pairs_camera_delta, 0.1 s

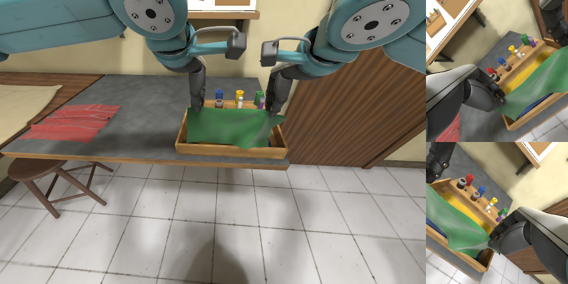R 140 -75 345, 0 70 72, 6 -72 69, 0, tips 16 40 124, 22 54 125, 4 53 124. L -36 -87 346, 0 69 72, -6 72 -69, 0, tips 16 -40 124, 21 -54 125, 4 -53 124. Base. Head 4 46. Camera 351, 0 -69 -72

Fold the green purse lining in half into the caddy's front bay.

R: position x=+1 y=+12 z=+5 rotation rx=+0.0 ry=+0.0 rz=+0.1 thumb thumb_x=+1 thumb_y=+1 thumb_z=+0 index index_x=+0 index_y=-2 index_z=-1 middle middle_x=+0 middle_y=+0 middle_z=+0 | L: position x=+1 y=+11 z=+4 rotation rx=-0.1 ry=+0.0 rz=+0.0 thumb thumb_x=+1 thumb_y=-1 thumb_z=+0 index index_x=+0 index_y=+2 index_z=-1 middle middle_x=+0 middle_y=+0 middle_z=+0 | head pan=-0.1 tilt=+0.0
